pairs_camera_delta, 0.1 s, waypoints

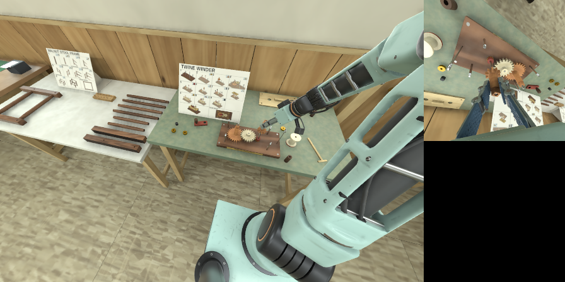R 269 -81 697, -25 20 95, -85 43 -31, 23. Base. Camera 691, 0 -57 -82

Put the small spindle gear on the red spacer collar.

position x=+1 y=+13 z=+16 rotation rx=-0.3 ry=+0.6 rz=-0.5 grip=-23 | base forward=+0 left=+0 turn_left=+0.0
